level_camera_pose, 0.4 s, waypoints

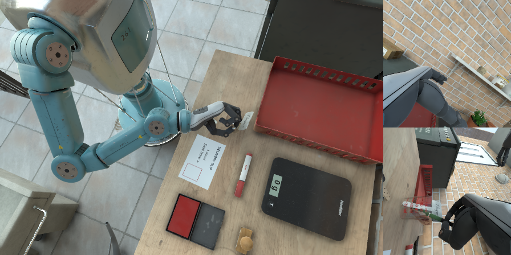R 79 583 198, 78 47 -41, 62 -51 60, 0, tips 18 35 106, 19 54 108, 7 45 63. L 73 267 435, 1 15 -99, -100 5 0, 96, tips 15 12 123, 21 -106 124, 4 -106 125. Camera 679, -8 94 33, 100 9 0
R520646299578547459562449560000t500500500i500500500m500500500 L518567359501515401400505500096t500500500i500500500m500500500

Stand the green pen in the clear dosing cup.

R520646300578547459562450560004t500497501i500503500
